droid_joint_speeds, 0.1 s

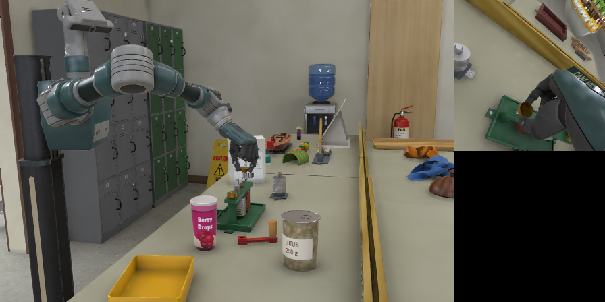R joints 111 36 -117 108 63 -72 96, 582 -100 132, 1 -1 -100, 95 -31 1, 10, tips 15 29 124, 15 65 125, 7 44 66, -9 41 58, -21 40 53. Torso joints 599. Camera 632 -1359 414, -8 98 -18, 100 8 -2

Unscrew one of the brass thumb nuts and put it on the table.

[-0.05, -0.45, -0.05, 0.28, 0.00, -0.40, 0.92, 1.00, 0.000, 0.000, 0.000, 0.000, 0.000, 0.000, 0.000, 0.000, 0.000, 0.000, 0.000, 0.000, 0.000, 0.000, 0.000, -0.007]
